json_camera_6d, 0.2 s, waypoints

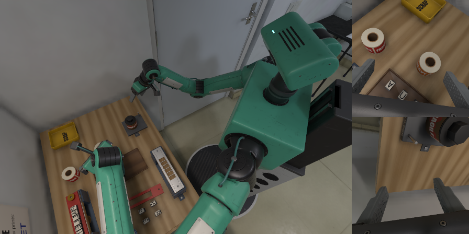R -212 -110 908, -48 50 72, -51 50 -70, 72. L -340 159 691, -60 14 79, 46 -74 49, 110. Base. Camera 823, 1 -55 -83
{"right": {"position": [-0.212, -0.110, 0.908], "rotation": [0.712, 0.702, -0.012, -0.509, 0.505, -0.697], "gripper": 0.072}, "left": {"position": [-0.340, 0.159, 0.691], "rotation": [-0.652, -0.657, -0.378, 0.464, -0.740, 0.486], "gripper": 0.110}, "base": [0.000, 0.000, 0.000]}

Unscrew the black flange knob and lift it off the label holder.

{"right": {"position": [-0.235, -0.075, 0.878], "rotation": [0.677, 0.712, -0.184, -0.641, 0.449, -0.622], "gripper": 0.069}, "left": {"position": [-0.339, 0.159, 0.690], "rotation": [-0.657, -0.652, -0.379, 0.465, -0.746, 0.477], "gripper": 0.110}, "base": [0.000, 0.000, 0.001]}
